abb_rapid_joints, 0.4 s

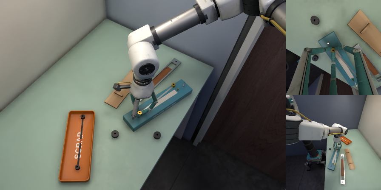R joints 84 52 -112 94 -97 64 -53, 484 -243 45, 0 0 -100, 14 -99 0, 10, tips 0 -12 198, 10 5 198, -9 5 199. Torso joints 422. Base. Camera 250 208 881, 26 -51 -82, -86 -51 5
MoveAbsJ [84.2,51.8,-111.9,94.2,-96.7,63.7,-53.5], vmax, fine, tool0;
g_MoveTo 9.6;
Set_thumb [0.0,-12.0,198.4];
Set_index [10.2,5.0,198.4];
Set_middle [-8.9,5.0,198.6];
Set_torso [421.7];
Set_base [0.0,0.0,0.0];

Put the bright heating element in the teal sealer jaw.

MoveAbsJ [83.9,51.7,-112.0,94.0,-96.8,63.4,-54.0], vmax, fine, tool0;
g_MoveTo 0.0;
Set_thumb [0.0,-8.4,197.3];
Set_index [6.1,2.2,197.3];
Set_middle [-5.0,1.5,197.6];
